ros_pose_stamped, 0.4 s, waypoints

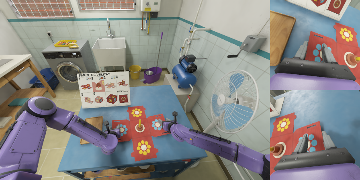R 577 -165 820, 73 25 -64, 24 -97 -10, 50. L 488 186 820, 76 13 -64, 25 -96 10, 50. Base. Camera 134 8 1520, 74 7 -67, 9 -100 0
right_pose: {position: {x: 0.5772, y: -0.1647, z: 0.8201}, orientation: {x: -0.901, y: -0.088, z: -0.414, w: 0.096}}
right_gripper: {position: 0.0504}
left_pose: {position: {x: 0.4878, y: 0.1859, z: 0.8204}, orientation: {x: -0.895, y: -0.134, z: -0.426, w: 0.009}}
left_gripper: {position: 0.0502}
base: {forward: 0.0000, left: 0.0000, turn_left: 0.000}

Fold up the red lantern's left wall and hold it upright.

right_pose: {position: {x: 0.5780, y: -0.1698, z: 0.8093}, orientation: {x: -0.900, y: -0.066, z: -0.404, w: 0.147}}
right_gripper: {position: 0.0500}
left_pose: {position: {x: 0.4852, y: 0.1916, z: 0.8091}, orientation: {x: -0.889, y: -0.152, z: -0.430, w: -0.040}}
left_gripper: {position: 0.0498}
base: {forward: 0.0004, left: 0.0000, turn_left: -0.001}
